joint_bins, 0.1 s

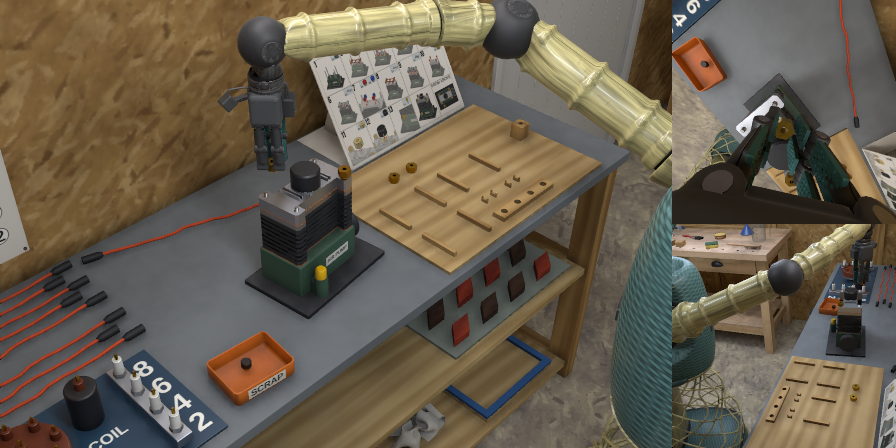R joints 115 10 79 65 -66 -96 -150, 854 80 290, -1 -1 -100, 40 -92 1, 22. Torso joints 503. Camera 92 1217 1197, 38 -69 -62, -88 -48 -1

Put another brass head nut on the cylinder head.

127 127 128 128 127 130 122 0 128
